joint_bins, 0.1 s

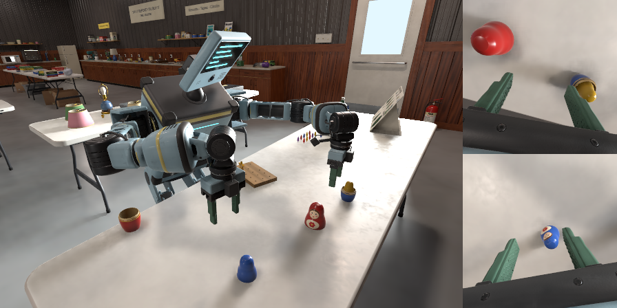R joints 132 33 -88 81 -84 98 -131, 596 -199 171, 0 0 -100, 0 100 0, 64. L joints 126 30 -84 63 -92 98 -130, 656 251 142, 0 1 -100, -30 95 1, 75. Torso joints 302. Base. Camera 1072 -539 598, -73 56 -39, 62 78 -3

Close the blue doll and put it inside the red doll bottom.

124 118 127 108 124 124 118 147 128 119 128 125 128 127 134 175 128 128 128 128
